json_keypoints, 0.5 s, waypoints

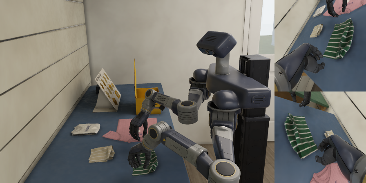R 426 -106 72, -1 1 -100, 76 65 0, 24, tips 15 26 124, 21 65 126, 4 65 125, -13 66 122, -27 68 110. L 420 172 73, 0 -2 -100, -74 67 -1, 17, tips 15 -32 123, 21 -65 125, 4 -64 125, -12 -63 121, -28 -64 109. Base. Camera 403 1216 728, 2 -96 -29, -100 -1 -4
{"right": {"points": [427.2, -107.7, 191.9, 409.6, -120.8, 71.8, 442.9, -92.1, 71.9], "thumb": [15.2, 26.0, 124.4], "index": [21.0, 64.9, 125.6], "middle": [4.1, 65.0, 125.4], "ring": [-12.8, 65.6, 121.8], "little": [-27.4, 67.9, 109.5]}, "left": {"points": [420.9, 174.0, 192.9, 406.5, 184.1, 72.7, 434.4, 159.0, 73.1], "thumb": [15.2, -32.2, 123.4], "index": [21.0, -64.8, 124.8], "middle": [3.9, -64.4, 124.9], "ring": [-12.2, -62.9, 121.5], "little": [-28.0, -64.4, 109.4]}, "base": [0.0, 0.0, 0.000]}

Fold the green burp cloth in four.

{"right": {"points": [433.9, -93.8, 173.3, 415.0, -102.6, 53.9, 444.6, -86.8, 52.8], "thumb": [15.2, 32.1, 124.4], "index": [21.0, 60.6, 125.7], "middle": [4.1, 61.0, 125.5], "ring": [-12.8, 61.6, 121.8], "little": [-27.4, 63.9, 109.5]}, "left": {"points": [429.7, 151.8, 174.7, 412.1, 160.2, 55.2, 440.1, 144.6, 54.3], "thumb": [15.1, -34.4, 124.1], "index": [21.0, -60.9, 124.8], "middle": [3.9, -61.0, 124.9], "ring": [-12.2, -62.1, 121.4], "little": [-28.0, -63.7, 109.4]}, "base": [0.1, 0.0, 0.000]}
